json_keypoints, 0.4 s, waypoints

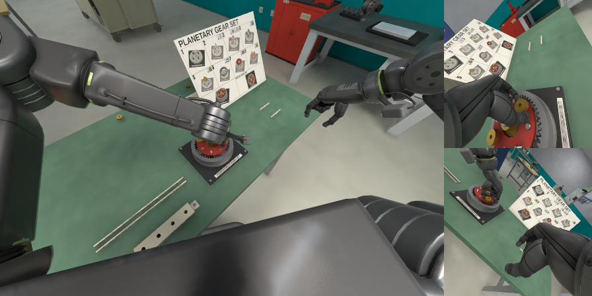R 352 -341 182, 1 0 -100, 82 58 1, 25, tips 12 13 105, 12 66 106, 5 36 62, -9 33 55, -18 33 50. L 409 -89 81, -1 0 -100, -92 39 1, 16, tips 13 -20 105, 13 -60 105, 5 -36 62, -8 -34 56, -18 -33 50. Base. Head -13 57. Camera 121 -17 486, 53 -12 -84, -22 -98 0
{"right": {"points": [350.8, -340.9, 301.8, 333.3, -353.9, 181.6, 370.1, -327.9, 181.9], "thumb": [12.5, 13.4, 104.6], "index": [12.4, 65.8, 105.7], "middle": [5.1, 36.2, 62.1], "ring": [-8.7, 33.5, 55.3], "little": [-18.1, 32.9, 50.2]}, "left": {"points": [410.4, -88.9, 200.9, 392.3, -81.6, 81.2, 425.2, -95.7, 80.7], "thumb": [13.0, -19.6, 104.7], "index": [12.6, -59.5, 105.3], "middle": [5.3, -36.5, 62.1], "ring": [-8.2, -34.1, 55.5], "little": [-17.9, -32.7, 49.8]}, "base": [0.0, 0.0, 0.000], "head": [-0.218, 0.993]}

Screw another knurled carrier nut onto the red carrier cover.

{"right": {"points": [350.7, -341.2, 301.6, 333.1, -354.1, 181.4, 370.0, -328.1, 181.7], "thumb": [12.6, 13.4, 104.6], "index": [12.4, 65.9, 105.7], "middle": [4.8, 36.8, 61.7], "little": [-17.9, 32.9, 50.3]}, "left": {"points": [409.0, -88.7, 201.1, 399.2, -89.2, 81.1, 419.1, -87.3, 81.2], "thumb": [12.7, -28.2, 103.0], "index": [13.1, -53.4, 104.3], "middle": [5.2, -36.6, 62.1], "ring": [-8.2, -34.0, 54.8], "little": [-17.7, -32.7, 49.7]}, "head": [-0.215, 0.992]}
